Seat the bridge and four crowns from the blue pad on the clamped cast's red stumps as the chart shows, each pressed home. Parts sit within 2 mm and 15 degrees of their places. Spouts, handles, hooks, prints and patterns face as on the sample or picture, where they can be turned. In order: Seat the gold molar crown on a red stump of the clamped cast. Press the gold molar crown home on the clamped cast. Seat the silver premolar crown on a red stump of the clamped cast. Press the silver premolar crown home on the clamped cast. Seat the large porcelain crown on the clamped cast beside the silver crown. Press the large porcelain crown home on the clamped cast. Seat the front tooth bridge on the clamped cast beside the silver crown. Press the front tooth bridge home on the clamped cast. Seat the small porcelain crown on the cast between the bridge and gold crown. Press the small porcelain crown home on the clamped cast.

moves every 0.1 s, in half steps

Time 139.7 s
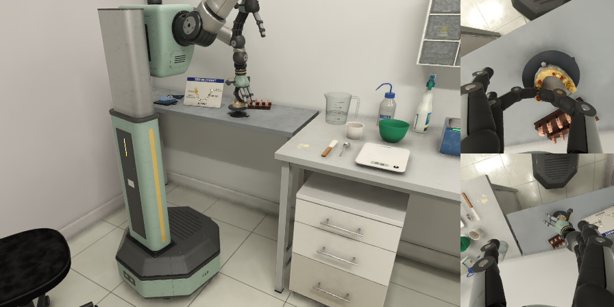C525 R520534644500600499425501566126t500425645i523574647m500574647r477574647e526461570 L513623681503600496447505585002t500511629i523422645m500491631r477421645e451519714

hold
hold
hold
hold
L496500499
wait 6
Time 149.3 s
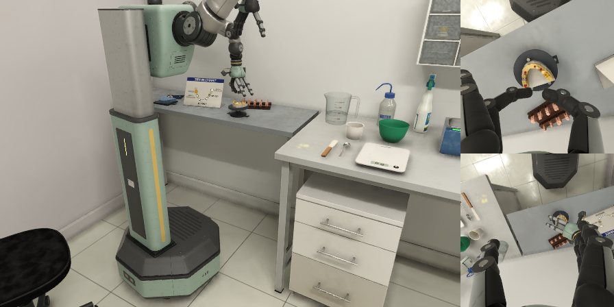C525 R520534644500600499425501566126t500425645i523574647m500574647r477574647e526461570 L507611689503600495447506585014t500517629i523398630m500485630r477398629e442511723

L441462578
L440466579
L438470579e432472542
L439472581
L441476582500498500500
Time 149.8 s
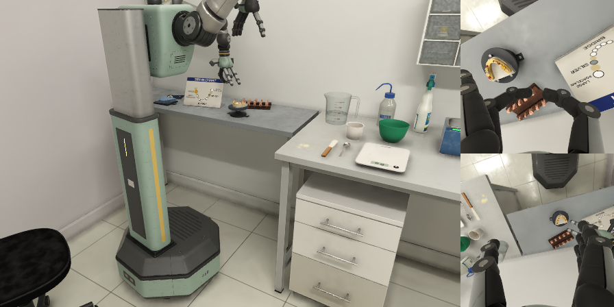C525 R520534644500600499425501566126t500425645i523574647m500574647r477574647e526461569 L491602711503600495447506585014t500517629i523398630m500485630r477398629e422503736

L441480582499484502500
L440480584501468503500
L440482586502450501500e429496526
L439486583500438500500e428500523
L438490581500434500500e430504519
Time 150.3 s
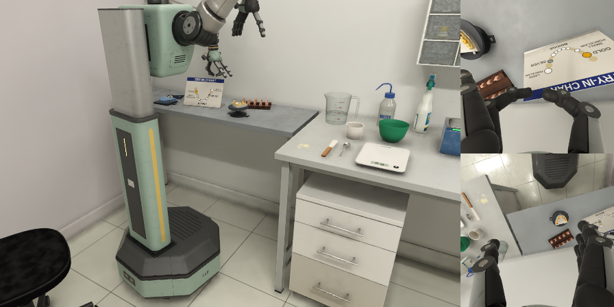C525 R520534644500600499425501566126t500425645i523574647m500574647r477574647e526461569 L475598735505600496421506561014t500517629i523398630m500485630r477398629e402502744

L438494581502432501500
L437500582502432501500
L434506579500432500500
L431514576500432500500
L431522569501434503500
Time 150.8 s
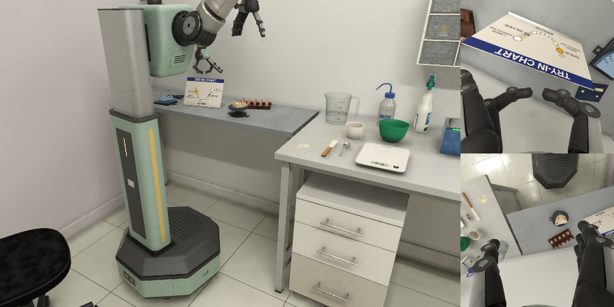C525 R520534644500600499425501566126t500425645i523574647m500574647r477574647e526461569 L458599757506600499400506502014t500517629i523398630m500485630r477398629e383507748

L428532566501432503500e453524505
L429540560502432501500e454524503
L429548553502432501500
L428554546500432500500
L430560541502434501500
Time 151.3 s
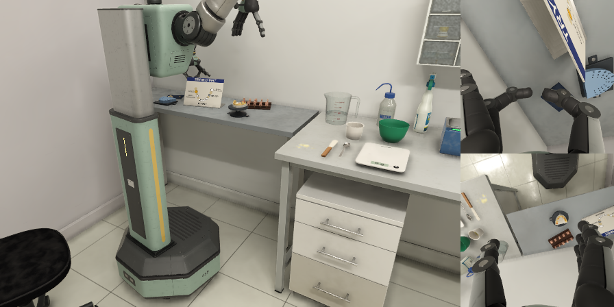C525 R520534644501600499425501566126t500425645i523574647m500574647r477574647e526461569 L439611773504600502419505442014t500517629i523398630m500485630r477398629e370515749

L429566538502432501500
L431570533502432501500
L436568530503434499500e474534496
L443562524503440499500e480528496
L452554517500450500500e490526498
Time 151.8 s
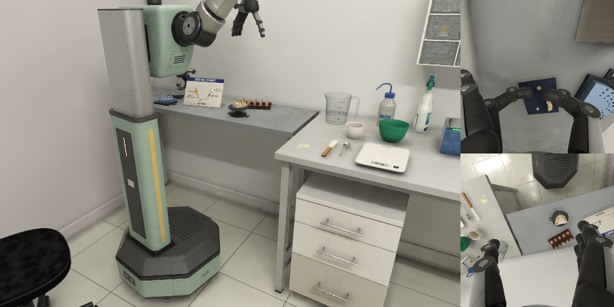C525 R520534644501600499425501566126t500425645i523574647m500574647r477574647e526461569 L421629783502600505468505405014t500517629i523398630m500485630r477398629e361524748

L465538512500464500500
L478524506502476501500
L490510503
hold
hold
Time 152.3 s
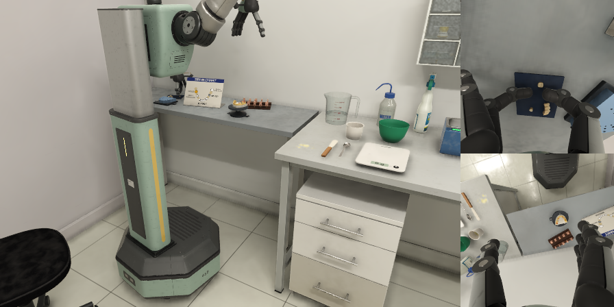C525 R520534644501600499425501566126t500425645i523574647m500574647r477574647e526461569 L416636785501600505487505401014t500517629i523398630m500485630r477398629e360528748

L501498496500500500500
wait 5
L501496496
L502496494
hold
hold
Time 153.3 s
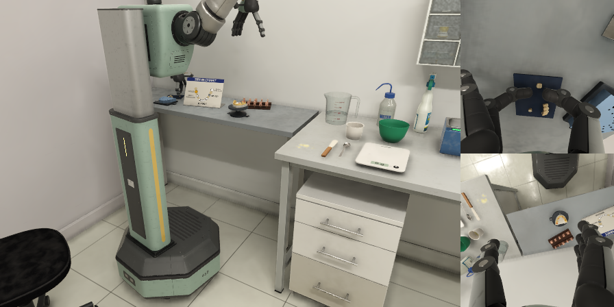C525 R520534644501600499425501566126t500425645i523574647m500574647r477574647e526461569 L416636785501600505487505401014t500517629i523398630m500485630r477398629e360527748

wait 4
L497506497
L495516496
L494516498
L498512499
L501508498
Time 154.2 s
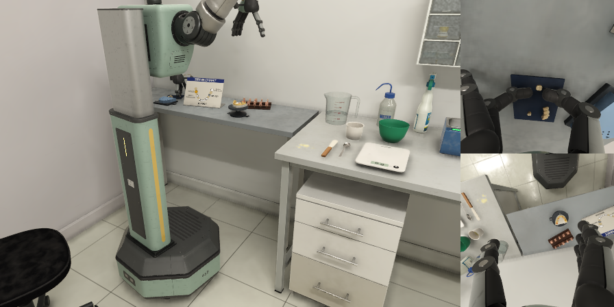C525 R520534644501600499425501566126t500425645i523574647m500574647r477574647e526461569 L416639785500600505487505401014t500517629i523398630m500485630r477398629e361529748

L500506496
L499504497
L499504497
hold
hold
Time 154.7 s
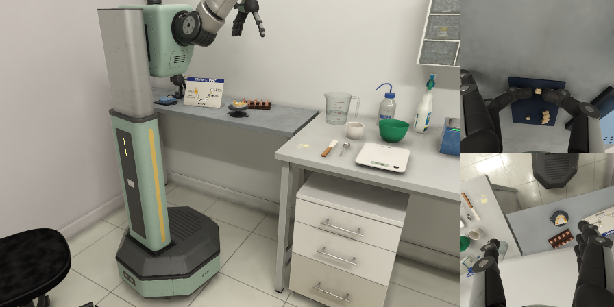C525 R520534644501600499425501566126t500425645i523574647m500574647r477574647e526461569 L416641784501600505487505401014t500517629i523398630m500485630r477398629e361530748

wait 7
Lt500497500m500503500
Lt500495500m500505500
hold
Lt500496500m500505500
Lt500496500m500505500
Lt500501500m500501500
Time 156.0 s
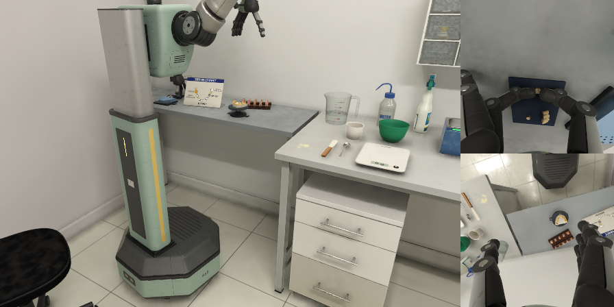C525 R520534644501600499425501566126t500425645i523574647m500574647r477574647e526461569 L416641784501600505487505401004t500512629i523398630m500490631r477398629e361530748

Lt500498498i500501501m500505497r500501501
Li500503502r500503503
L499496497t500497498i500504503m500506497r500504503
L499490497t500496498i500503503r500504504
L501480498i500506505m500507497r500504503
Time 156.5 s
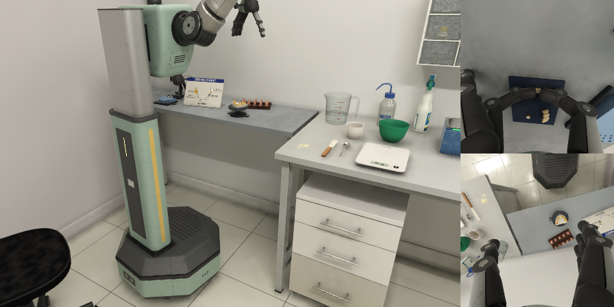C525 R520534644501600499425501566126t500425645i523574647m500574647r477574647e526461569 L416640784500600505487505401004t500513629i523402633m500491631r477402633e360530748

L501474498t500495497i500506505m500508496r500506505
L501474498
L501476498t500494496i500503502m500510494r500506504
L501482498t500493496r500502502
Li500502501m500511493r500502501
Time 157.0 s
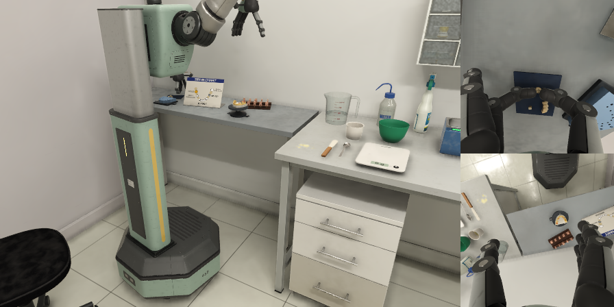C525 R520534644501600499425501566126t500425645i523574647m500574647r477574647e526461569 L416634784501600505487505401004t500513629i523408638m500491631r477409638e359527748

Lt500492496i500504503m500512493r500504502
Lt500492495i500506504r500505503
Lr500506504
Li500501501r500507504
Li500501500r500505502
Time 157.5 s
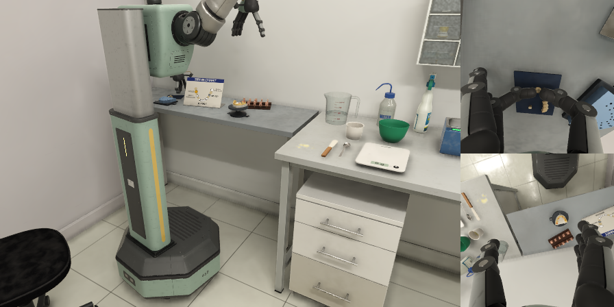C525 R520534644501600499425501566126t500425645i523574647m500574647r477574647e526461569 L416634784501600505487505401004t500512629i523414642m500491631r477415642e359527748

L508488497500504500500
L523468492500512500500r500502501
Re501500503 L543446485501524498500i500503502r500504502e519472506
L556432479500536500500i500505502
L564424474500546500500
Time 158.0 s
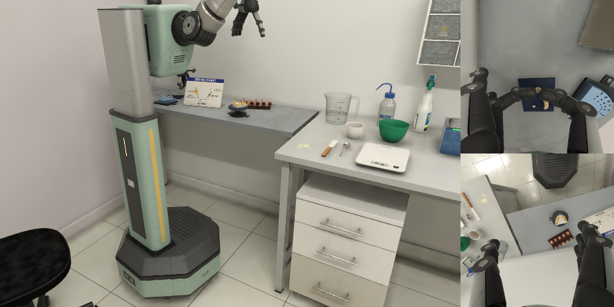C525 R520534644501600499425501566126t500425645i523574647m500574647r477574647e526461569 L424624782502600505470505405004t500512629i523417643m500491631r477421645e362522748

L567426468500548500500
L569428461500548500500i500503501
L569434457500546500500
L571440453500546500500e556454501
L574446450500546500500e564446497
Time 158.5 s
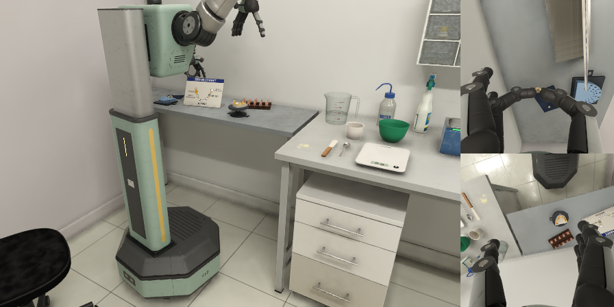C525 R520534644501600499425501566126t500425645i523574647m500574647r477574647e526461569 L442606772504600504432506427004t500512629i523422645m500491631r477422645e372513749

L576452444500548500500e569456495
L574464439497546501500e567472494
L577470436498548499500e569478493
L575478435500546500500e568482491
L575486431500546500500e572486488
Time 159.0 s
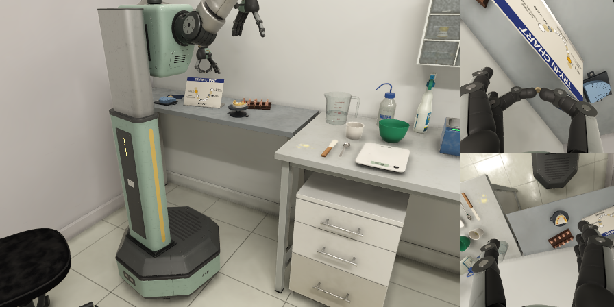C525 R520534644501600499425501566126t500425645i523574647m500574647r477574647e526461569 L463597755505600502407505463004t500512629i523422645m500491631r477422645e390504747

L578492430498546499500e575490485
L575498431498546499500
L573504430501546498500
L572510428501546498500
L570514427500546500500e581502470
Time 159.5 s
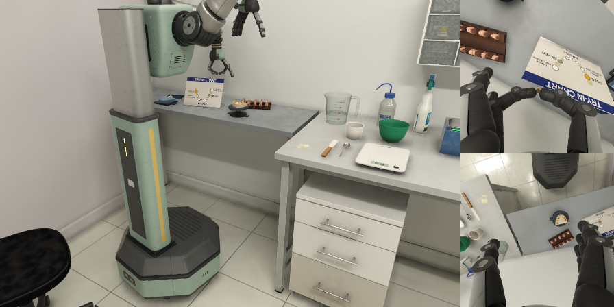C525 R520534644501600499425501566126t500425645i523574647m500574647r477574647e526461569 L484597736505600500400505506004t500512629i523422645m500491631r477422645e410502742

L568518426500548500500e581500464
L567522425500548500500
L563526424499546497500
L559528422499546497500
L555530421500546500500
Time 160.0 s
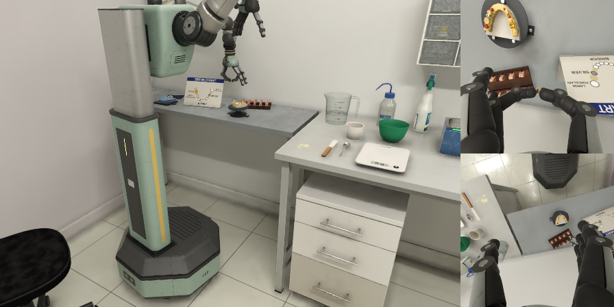C525 R521534644501600499425501566126t500425645i523574647m500574647r477574647e526461569 L502604716505600497413505548004t500512629i523422645m500491631r477422645e431505731

L552534419500546500500
L547536420501536498500
L542538416501518498500
L532536420
L523534425
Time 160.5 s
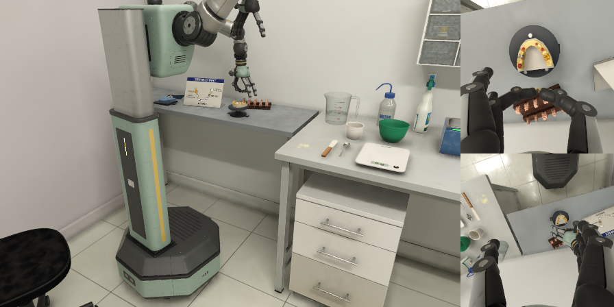C525 R521534644501600499425501566126t500425645i523574647m500574647r477574647e526461569 L515614693503600497428505569004t500512629i523422645m500491631r477422645e447512717

L514526443
L507516460
L501508477
L499502491
hold
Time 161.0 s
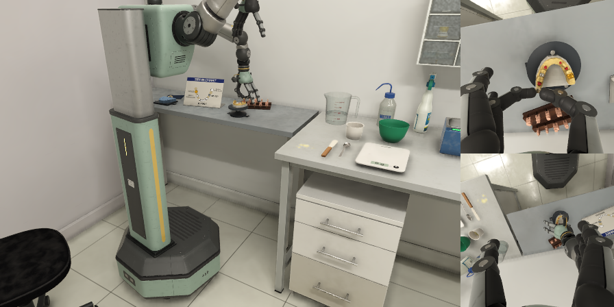C525 R520534644500600499425501566126t500425645i523574647m500574647r477574647e526461570 L518619684504600497428505569004t500512629i523422645m500491631r477422645e452516712

hold
L496498500
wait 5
L495498502
hold
hold
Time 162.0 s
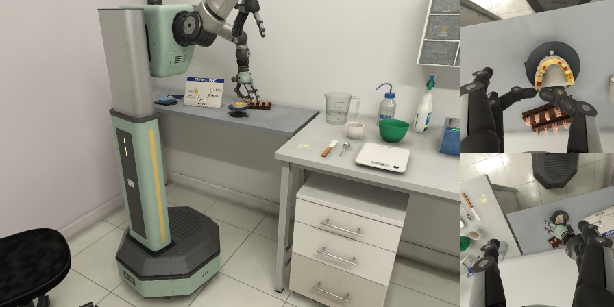C525 R520534644500600499425501566126t500425645i523574647m500574647r477574647e526461570 L517619684504600497428505569004t500512629i523422645m500491631r477422645e452516713

hold
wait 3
L496506499500502500500
L496512499
L496512499
L498508499
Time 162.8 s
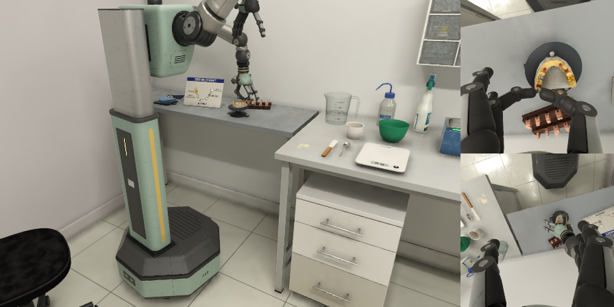C525 R521534644500600499425501566126t500425645i523574647m500574647r477574647e526461570 L517621684504600497428505570004t500512629i523422645m500491631r477422645e452518712

L498506499
L497504501
L496502500
hold
L498500499
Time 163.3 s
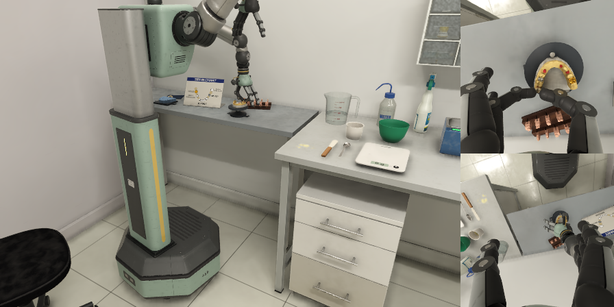C525 R520534644500600499425501566126t500425645i523574647m500574647r477574647e526461570 L517622684504600497428505570004t500512629i523422645m500491631r477422645e452519712

hold
hold
L496498500
hold
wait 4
L497500501
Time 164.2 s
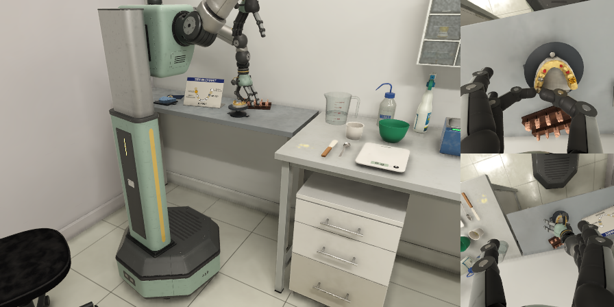C525 R520534644500600499425501566126t500425645i523574647m500574647r477574647e526461570 L517622684504600497428505570004t500512629i523422645m500491631r477422645e452519712

L497502501
L496504500
L496504499
hold
L496504500
